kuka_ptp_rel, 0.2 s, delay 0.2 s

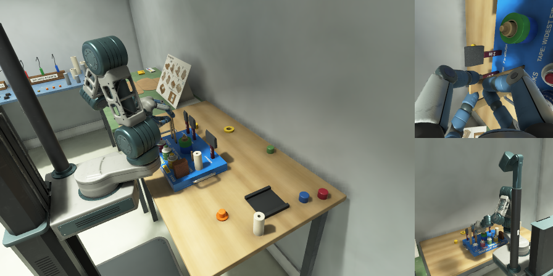R joints 14 -129 4 142 66 38 -65, 397 191 184, 79 1 -61, -46 67 -59, 14, tips 0 -23 157, 10 0 151, 0 10 151, -26 0 157. Torso joints 573. Base. Camera 132 -776 676, 35 77 -53, 88 -46 -8

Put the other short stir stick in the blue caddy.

PTP_REL {A1 0.36, A2 -0.92, A3 0.47, A4 -0.22, A5 -0.02, A6 0.32, A7 0.54}
GRIP(0.6)
SET_thumb({thumb_x 1.0, thumb_y -11.1, thumb_z 4.5})
SET_index({index_x 6.0, index_y 0.0, index_z 2.9})
SET_middle({middle_x 0.0, middle_y 6.0, middle_z 2.9})
SET_ring({ring_x -19.1, ring_y -3.5, ring_z 9.0})
